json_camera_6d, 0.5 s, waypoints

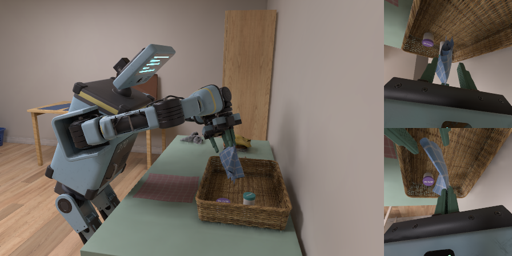R 172 67 1175, 23 97 -4, 94 -21 28, 3. L 139 93 1266, 32 84 -45, 94 -21 27, 45. Base. Camera 622, 1 -97 -25
{"right": {"position": [0.172, 0.067, 1.175], "rotation": [-0.264, 0.103, 0.959, 0.936, -0.212, 0.280], "gripper": 0.003}, "left": {"position": [0.139, 0.093, 1.266], "rotation": [-0.136, 0.506, 0.852, 0.938, -0.211, 0.275], "gripper": 0.045}, "base": [0.000, 0.000, 0.000]}

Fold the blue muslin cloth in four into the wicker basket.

{"right": {"position": [0.172, 0.067, 1.175], "rotation": [-0.264, 0.103, 0.959, 0.936, -0.212, 0.281], "gripper": 0.000}, "left": {"position": [0.140, 0.110, 1.259], "rotation": [-0.136, 0.505, 0.852, 0.938, -0.211, 0.275], "gripper": 0.048}, "base": [0.000, 0.000, 0.000]}
